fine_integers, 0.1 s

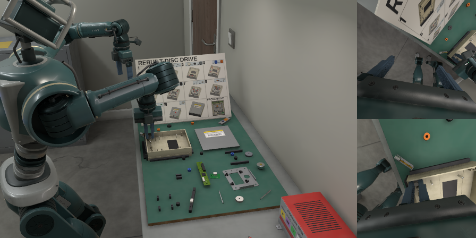R 411 15 49, 0 0 -100, 93 -36 0, 12. L 413 238 237, 0 0 -100, 0 -100 0, 110. Base. Camera -63 -1109 762, 42 78 -47, 87 -49 -3
41088,1480,4862,-25829,-17818,8,1185,41259,23825,23721,31380,23,-66,11000,0,0,0

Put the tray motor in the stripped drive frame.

41022,1456,4937,-25833,-17818,7,2461,41247,23818,23708,31381,19,-66,11000,0,-4,-1
